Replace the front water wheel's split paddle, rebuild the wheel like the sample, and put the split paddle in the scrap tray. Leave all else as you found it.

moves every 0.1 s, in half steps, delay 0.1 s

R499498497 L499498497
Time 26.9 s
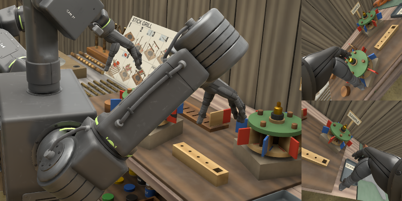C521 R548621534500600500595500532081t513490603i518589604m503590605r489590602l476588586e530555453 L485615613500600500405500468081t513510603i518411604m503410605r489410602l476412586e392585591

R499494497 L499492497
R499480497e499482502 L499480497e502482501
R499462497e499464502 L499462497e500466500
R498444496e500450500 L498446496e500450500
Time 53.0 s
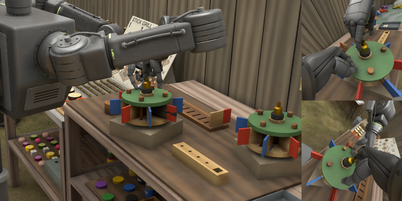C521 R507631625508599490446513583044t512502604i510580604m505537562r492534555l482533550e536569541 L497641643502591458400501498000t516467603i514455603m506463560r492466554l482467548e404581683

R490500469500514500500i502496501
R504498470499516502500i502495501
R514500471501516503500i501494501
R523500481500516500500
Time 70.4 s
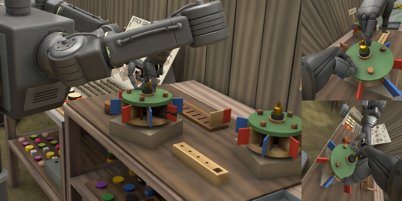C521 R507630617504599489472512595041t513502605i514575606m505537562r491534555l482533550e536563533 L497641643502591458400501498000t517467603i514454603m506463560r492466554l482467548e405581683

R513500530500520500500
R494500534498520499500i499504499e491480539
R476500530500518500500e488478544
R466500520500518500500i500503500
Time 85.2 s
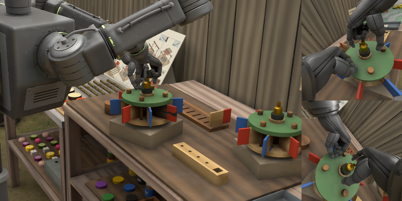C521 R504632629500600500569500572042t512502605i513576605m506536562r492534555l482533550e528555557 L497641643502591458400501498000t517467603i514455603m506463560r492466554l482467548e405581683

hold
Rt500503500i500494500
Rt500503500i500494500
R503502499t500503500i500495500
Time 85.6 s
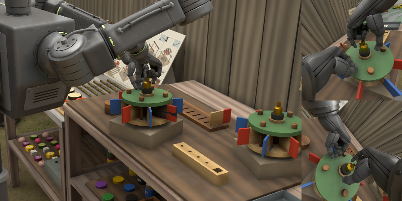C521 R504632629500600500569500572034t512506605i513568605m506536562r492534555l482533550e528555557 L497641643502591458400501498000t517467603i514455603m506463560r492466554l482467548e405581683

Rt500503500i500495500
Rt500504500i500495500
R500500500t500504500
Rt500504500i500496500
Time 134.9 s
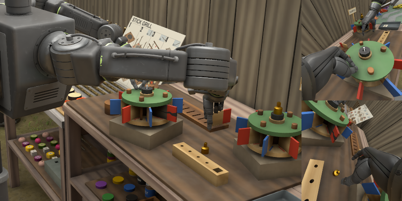C521 R550646598501600501498499600044t513501604i513578605m506536562r492534554l482533548e535581507 L497641643502591458400501498000t517468603i514455603m506463560r492466554l482467548e405581683

R440394540499524502500l501500502e497450512
R411434559497546501500l500500501
R387470576500560500500
R376488583502564501500
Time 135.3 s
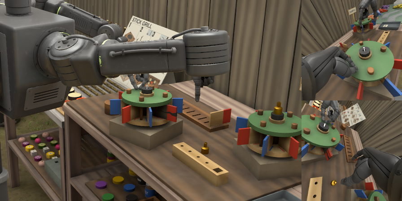C521 R539629605501600499515501599044t513500604i513578605m506536562r492534555l482533550e534573507 L497641643502591458400501498000t517468603i514455603m506463560r492466554l482467548e405581683

R372498586502564501500
R371502587502564501500e499460666
R373502588503564499500e483466686
R379502583504560500500e461462685
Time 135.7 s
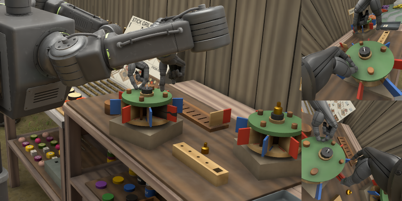C521 R515629621501600499554501584044t513500604i513578605m506536562r492534555l482533550e535563537 L497641643502591458400501498000t517468603i514455603m506463560r492466554l482467548e405581683

R414500557504542500500e461470632
R454502529502522501500
hold
R501500498
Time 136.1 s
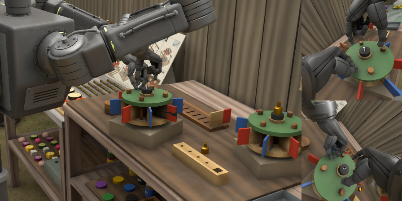C521 R503629629501600500569499572044t513500604i513578605m506536562r492534555l482533550e531560554 L497641643502591458400501498000t517467603i514455603m506463560r492466554l482467548e405581683

hold
hold
hold
R501510503500514500500t500506500i500494500e489490519
R502520504500528500500e480482535
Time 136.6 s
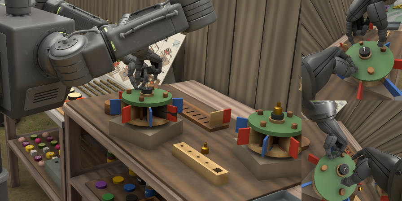C521 R504629629500600500569500572044t513500604i513578605m506536562r492534555l482533550e530559555 L497641643502591458400501498000t517467603i514455603m506463560r492466554l482467548e405581683

R502528504500534500500i500494500e471478546
R502530504500532500500t500504500i500494500e474480541
R502532501500520500500t500504500i500494500e481492533
R500530500i500494500e492506523
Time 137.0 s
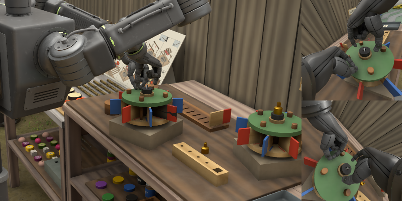C521 R504633629500600500580500560035t513506604i513571605m506536562r492534555l482533550e527556561 L497641643502591458400501498000t517467603i514455603m506463560r492466554l482467548e405581683

R500522500t500504500i500495500e498508511
Rt500505500i500495500
Ri500496500
Rt500504500i500496500
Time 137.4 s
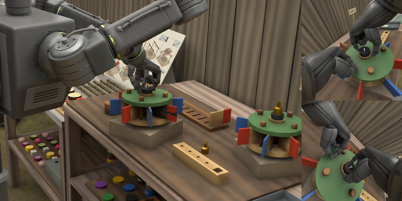C521 R504637629500600500583500556025t513512604i513563605m506536562r492534555l482533550e525557563 L497641643502591458400501498000t517467603i514455603m506463560r492466554l482467548e405581683

Rt500504500i500496500
Rt500504500i500496500
Rt500504500i500501500
Rt500504500
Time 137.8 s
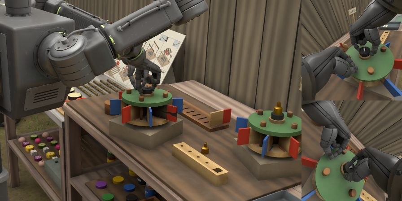C521 R504637629500600500583500556020t513516604i513560605m506536562r492534555l482533550e525557563 L497641643502591458400501498000t517467603i514455603m506463560r492466554l482467548e405581683

Rt500508499i501491498
R500500500500494500500t502524493i503474492m500500498r500500498l501500498
R500500500499458502500t504537484i506463482m500500497
R500500500499416502500t504540481i507461479r500500497
R501500498502382501500t504541480i508461478m500500497l500500498
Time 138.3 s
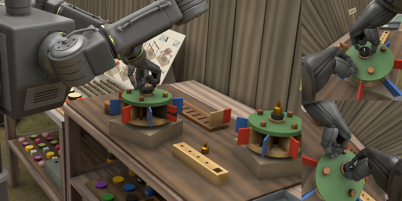C521 R504637629500600500579500561016t514519604i512558605m506536560r492534554l482533548e526557562 L497641643502591458400501498000t517467603i514455603m506463560r492466554l482467548e405581683

R501500498502372501500t503540480i508460478r500500498
R501500498502380501500m500500497r500500498l500500498e524512431
R500502500500390500500r500500498l501501498
R500500500502400501500t501538481i508459477m500500497r500500498e506504478
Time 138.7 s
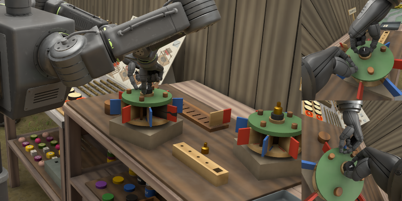C521 R504637629500600499520501598015t515521604i512560605m506536557r492534551l482533546e532559548 L497641643502591458400501498000t517467603i514455603m506463560r492466554l482467548e404581683

R501500503502408501500e519542479
R500500504502412501500i508458477m500500498r500501498l500500498e534596478
R501500503502406501500
R500500500502390501500
